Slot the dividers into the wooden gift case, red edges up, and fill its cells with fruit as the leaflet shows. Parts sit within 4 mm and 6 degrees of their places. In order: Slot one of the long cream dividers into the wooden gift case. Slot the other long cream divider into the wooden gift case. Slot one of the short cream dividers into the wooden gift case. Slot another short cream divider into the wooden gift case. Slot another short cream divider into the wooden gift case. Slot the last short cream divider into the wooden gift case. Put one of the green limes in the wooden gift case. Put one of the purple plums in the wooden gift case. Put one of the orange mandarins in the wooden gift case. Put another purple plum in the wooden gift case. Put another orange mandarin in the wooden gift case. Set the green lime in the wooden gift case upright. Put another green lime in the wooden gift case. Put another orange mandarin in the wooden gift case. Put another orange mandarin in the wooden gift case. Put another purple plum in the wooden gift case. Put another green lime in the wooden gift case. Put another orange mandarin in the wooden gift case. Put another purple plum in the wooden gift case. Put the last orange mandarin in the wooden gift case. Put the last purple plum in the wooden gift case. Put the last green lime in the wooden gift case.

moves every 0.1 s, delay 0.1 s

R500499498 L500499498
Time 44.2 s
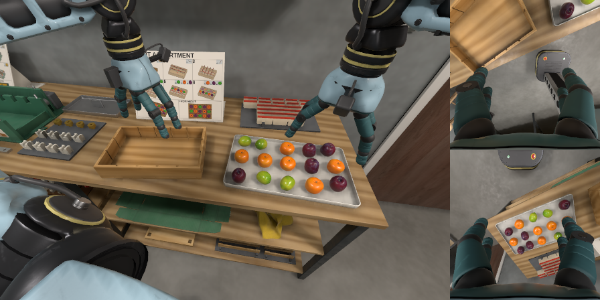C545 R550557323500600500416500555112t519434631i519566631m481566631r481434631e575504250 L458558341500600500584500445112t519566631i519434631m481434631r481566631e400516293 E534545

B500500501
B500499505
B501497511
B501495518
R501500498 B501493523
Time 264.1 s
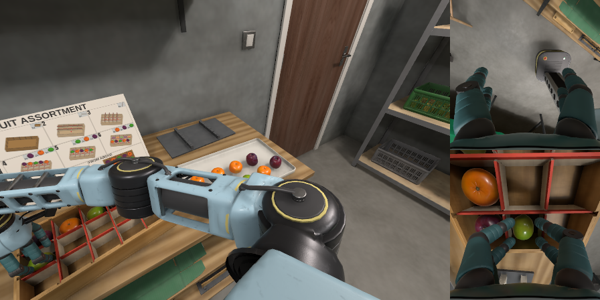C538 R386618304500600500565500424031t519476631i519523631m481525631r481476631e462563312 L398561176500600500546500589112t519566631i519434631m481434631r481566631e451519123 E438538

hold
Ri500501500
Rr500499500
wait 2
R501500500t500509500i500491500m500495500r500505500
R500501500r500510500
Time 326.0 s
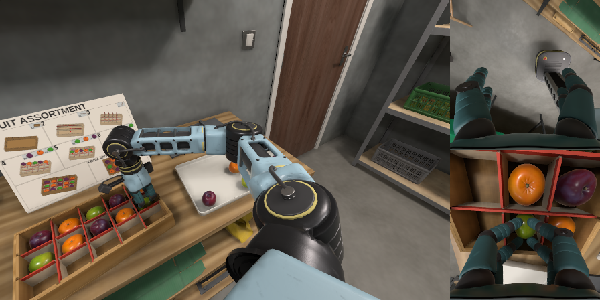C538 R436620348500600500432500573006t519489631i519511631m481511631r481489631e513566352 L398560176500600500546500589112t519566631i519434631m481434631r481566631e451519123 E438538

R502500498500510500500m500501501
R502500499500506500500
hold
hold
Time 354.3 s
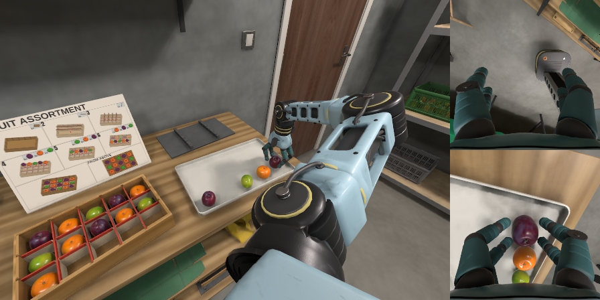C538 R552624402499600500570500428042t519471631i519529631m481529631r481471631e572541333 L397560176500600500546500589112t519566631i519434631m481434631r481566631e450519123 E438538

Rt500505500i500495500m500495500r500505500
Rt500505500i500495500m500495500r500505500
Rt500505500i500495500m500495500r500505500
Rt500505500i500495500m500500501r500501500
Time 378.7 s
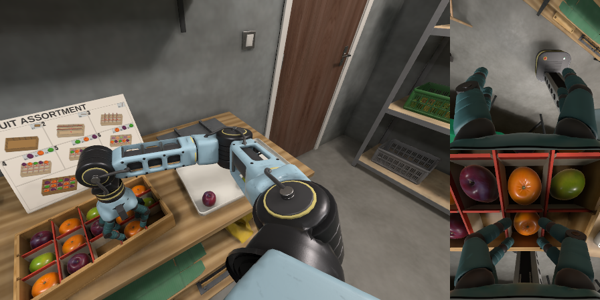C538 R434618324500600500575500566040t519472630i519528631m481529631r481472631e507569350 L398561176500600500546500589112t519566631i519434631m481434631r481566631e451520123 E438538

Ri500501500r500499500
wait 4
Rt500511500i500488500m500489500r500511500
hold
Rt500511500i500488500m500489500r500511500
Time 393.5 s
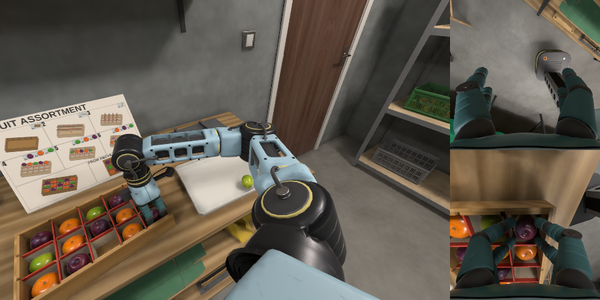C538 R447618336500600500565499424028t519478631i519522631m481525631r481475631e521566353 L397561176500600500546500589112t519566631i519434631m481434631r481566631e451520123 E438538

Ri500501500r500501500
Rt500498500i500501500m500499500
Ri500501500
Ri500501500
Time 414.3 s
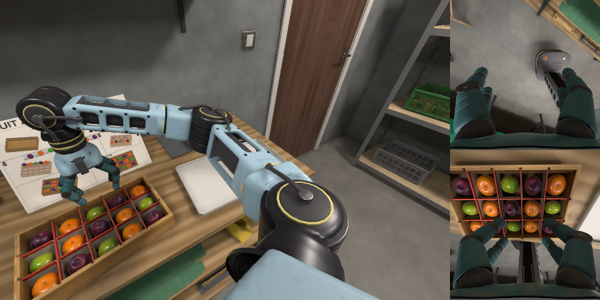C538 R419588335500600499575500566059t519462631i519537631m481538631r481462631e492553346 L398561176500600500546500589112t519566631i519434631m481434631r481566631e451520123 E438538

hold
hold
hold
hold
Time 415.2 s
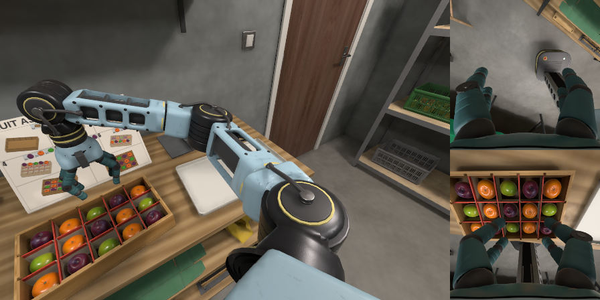C538 R419587336500600500575500566059t519462631i519537631m481538631r481462631e492552346 L398561176500600500546500589112t519566631i519434631m481434631r481566631e451520123 E438538

done
